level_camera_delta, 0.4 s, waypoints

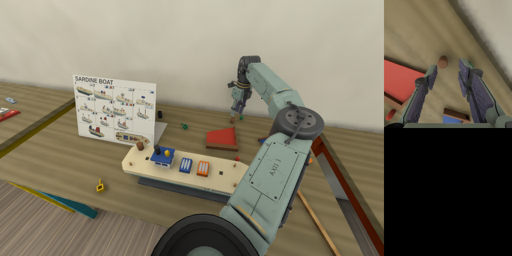R 242 458 605, 0 100 -1, 81 1 59, 40. Base. Head 12 44. Camera 1333, 0 70 72, 100 0 0

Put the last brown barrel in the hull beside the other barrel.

R491549493500500500500 B500500500
